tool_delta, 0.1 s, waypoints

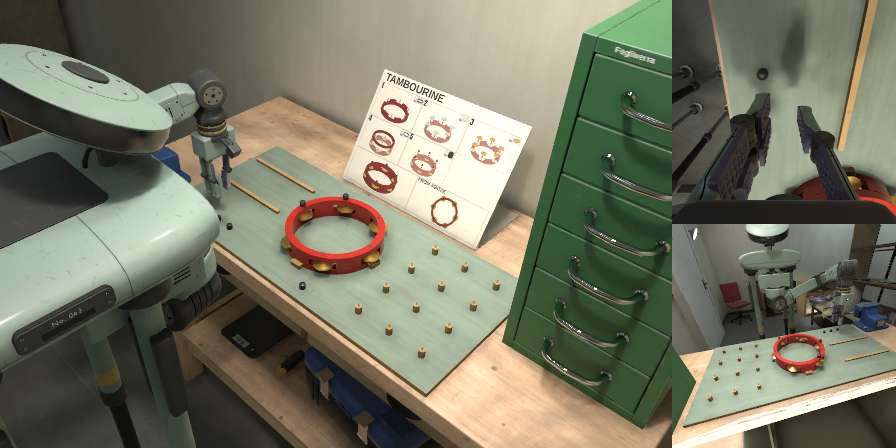R -261 835 1213, 1 100 1, 70 -1 72, 26. Base. Camera 929, 1 62 79, 100 -1 0

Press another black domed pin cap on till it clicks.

R514487510500500500500 B499500500
